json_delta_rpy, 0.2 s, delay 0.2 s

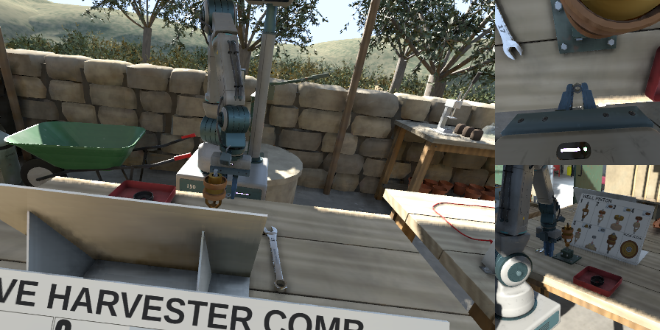R 361 102 61, 1 0 -100, 4 -100 0, 16. Base. Camera 1022 183 442, -92 -5 -39, -10 99 10

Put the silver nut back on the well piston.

{"arm": {"position": {"x": -0.1, "y": -0.5, "z": 41.3}, "rotation": {"roll": -0.2, "pitch": 0.4, "yaw": 19.2}, "grip": 0.00}}
